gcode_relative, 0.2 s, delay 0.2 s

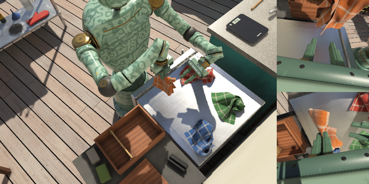R 450 -22 233, 9 1 -100, 1 100 1, 4. L 504 84 149, -16 -86 -49, -98 18 1, 32. Base. Camera 901 -426 1177, -43 23 -87, 63 77 -10

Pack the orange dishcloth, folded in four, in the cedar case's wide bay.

T1 G91 G1 X0.0 Y0.0 Z0.0 A0.0 B0.0 C0.0 S1.8
T2 G91 G1 X1.3 Y-14.1 Z-1.2 A-0.2 B0.2 C-2.0 S32.4
